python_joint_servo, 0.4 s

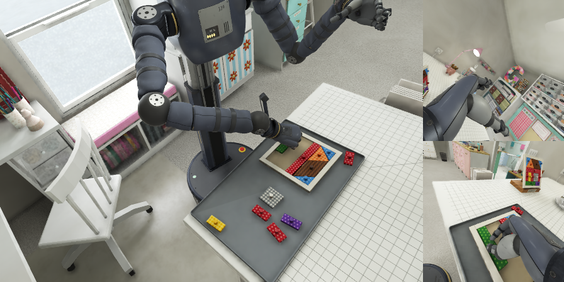R joints 73 27 -104 90 89 -27 13, 479 51 33, -29 24 -93, 62 79 1, 0, tips 15 37 125, 16 59 125, 7 44 69, -10 41 61, -21 40 55. L joints 17 21 18 127 74 -54 53, 510 222 433, 31 -95 5, -91 -31 -29, 96, tips 15 12 123, 21 -106 124, 4 -106 125, -13 -107 122, -28 -104 102. Torso joints 847. Camera 957 -444 794, -63 26 -74, 51 85 -14
right.servo_j([1.273, 0.467, -1.820, 1.572, 1.549, -0.463, 0.225])
right.gripper.move(0.000)
right.move_thumb(0.015, 0.037, 0.125)
right.move_index(0.016, 0.059, 0.125)
right.move_middle(0.007, 0.044, 0.069)
right.move_ring(-0.010, 0.041, 0.061)
right.move_little(-0.021, 0.040, 0.055)
left.servo_j([0.297, 0.367, 0.316, 2.209, 1.297, -0.935, 0.927])
left.gripper.move(0.096)
left.move_thumb(0.015, 0.012, 0.123)
left.move_index(0.021, -0.106, 0.124)
left.move_middle(0.004, -0.106, 0.125)
left.move_ring(-0.013, -0.107, 0.122)
left.move_little(-0.028, -0.104, 0.102)
torso.move(0.847)

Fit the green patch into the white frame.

right.servo_j([1.271, 0.463, -1.823, 1.572, 1.540, -0.460, 0.234])
right.move_thumb(0.016, 0.041, 0.124)
right.move_index(0.016, 0.055, 0.124)
right.move_middle(0.007, 0.044, 0.068)
